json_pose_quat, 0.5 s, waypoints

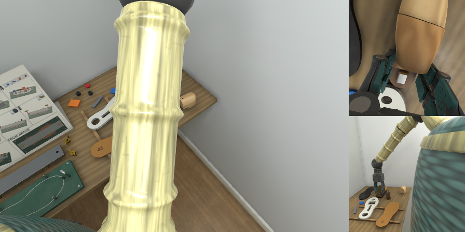R 790 -57 52, -3 1 -100, -71 -71 2, 47. Base. Camera 179 -310 755, 53 13 -84, 12 -99 -7
{"arm": {"position": [0.790, -0.057, 0.052], "rotation": [0.003, 0.924, -0.382, -0.015], "gripper": 0.047}, "base": [0.000, 0.000, 0.000]}

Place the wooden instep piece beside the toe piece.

{"arm": {"position": [0.790, -0.057, 0.045], "rotation": [0.002, 0.924, -0.381, -0.014], "gripper": 0.062}}
